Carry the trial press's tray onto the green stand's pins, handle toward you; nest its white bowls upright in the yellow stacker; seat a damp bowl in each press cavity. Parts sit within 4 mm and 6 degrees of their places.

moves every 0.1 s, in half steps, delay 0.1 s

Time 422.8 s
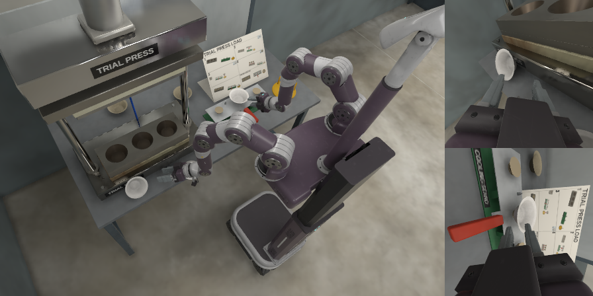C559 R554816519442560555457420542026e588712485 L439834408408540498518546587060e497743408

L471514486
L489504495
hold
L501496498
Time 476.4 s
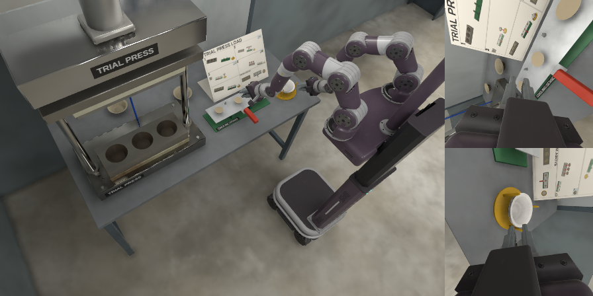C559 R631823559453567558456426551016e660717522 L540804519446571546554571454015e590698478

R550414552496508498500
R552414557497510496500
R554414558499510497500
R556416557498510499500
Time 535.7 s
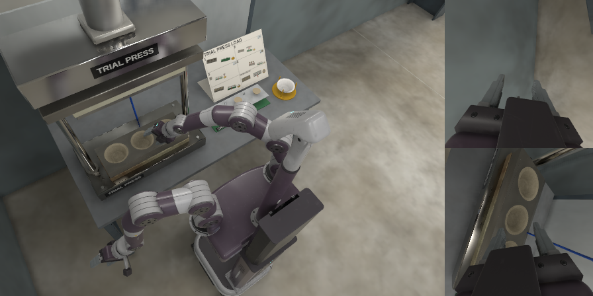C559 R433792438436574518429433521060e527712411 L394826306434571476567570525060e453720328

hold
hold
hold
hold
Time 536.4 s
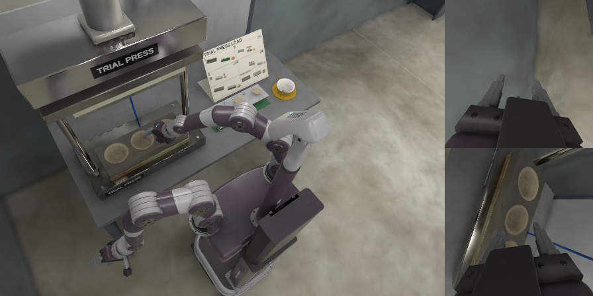C559 R433792438436574518429433521060e527712411 L394826306434571476567570525060e453720328

done
